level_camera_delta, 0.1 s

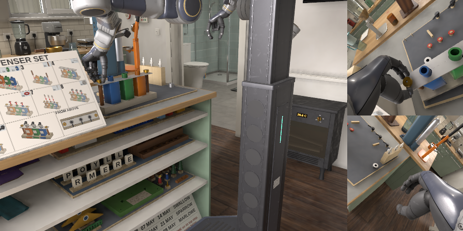R 218 100 1598, 0 100 0, -87 0 49, 34, tips 15 22 124, 24 72 126, 6 71 125, -10 40 66, -21 39 59. L -299 219 1143, 1 100 -1, 78 -1 -62, 30, tips 14 -24 124, 24 -69 125, 6 -69 125, -10 -42 58, -22 -40 52. Base. Camera 1247, -1 32 95, 100 3 0

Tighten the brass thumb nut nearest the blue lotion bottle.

R500500500500500500501t500500500i500500500m500500500r500500500l500500499 L499499501500455501501t500500500i500499500m500500500r500501503l501501506 B500500500
